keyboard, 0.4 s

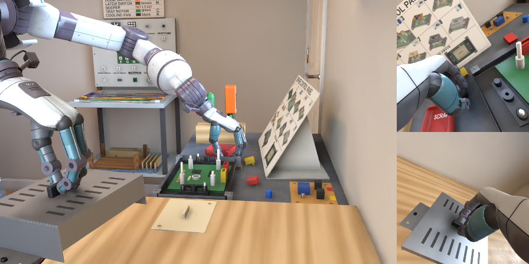R -223 245 671, 6 100 -2, 87 -7 -49, 4, tips 21 48 153, 33 72 154, 9 73 154. L 90 464 1467, 5 100 0, -99 5 15, 26, tips 22 -36 153, 34 -82 154, 9 -82 154. Base. Camera 448, -1 25 97, 100 2 0

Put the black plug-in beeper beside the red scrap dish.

R> x4 L> r5 z3
